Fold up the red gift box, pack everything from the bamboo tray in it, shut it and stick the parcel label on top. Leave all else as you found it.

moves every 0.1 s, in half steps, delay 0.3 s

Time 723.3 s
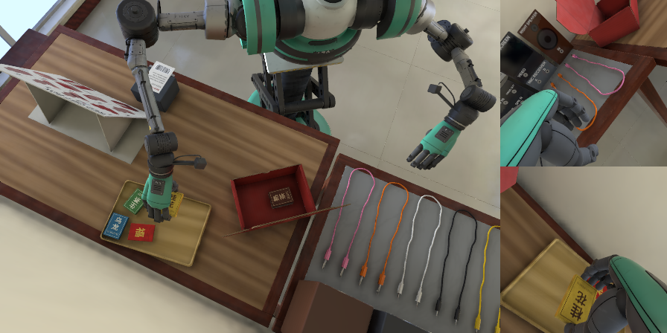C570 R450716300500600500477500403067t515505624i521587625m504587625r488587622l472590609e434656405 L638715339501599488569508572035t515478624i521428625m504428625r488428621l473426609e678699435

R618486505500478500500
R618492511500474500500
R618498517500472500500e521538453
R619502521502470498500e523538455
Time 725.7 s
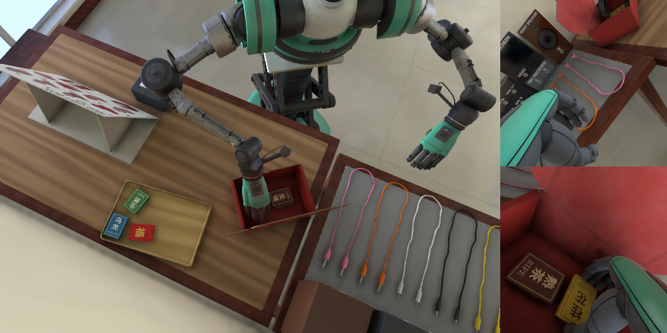C570 R516734305501600501524500403067t515505624i521587625m504587625r487587622l472590609e444684384 L638715339501599488569508572035t515478624i521428625m504428625r488428621l473426609e678699435

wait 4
R498498500
hold
hold
hold
R500498500t500512500i500493500m500497500r500499500
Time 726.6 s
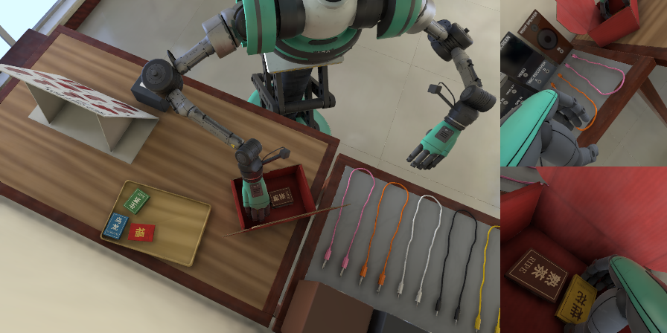C570 R516736305501600500524500403067t515505624i521587625m504587625r487587622l472590609e444685384 L638715339501599488569508572035t515478624i521428625m504428625r488428621l473426609e678699435

R500496500t500502500i500499500m500499500r500499500
R500494500t500499500i500501500m500501500r500501500l500501500
R500486500t500499500i500502500m500502500r500502500l500502499
R500450500t500499500i500502500m500502500r500503500l500503499
R500412500t500498500i500503500m500503500r500503500l500504499
R492394498t500496500i500504500m500504500r500505500l499505498e494466492
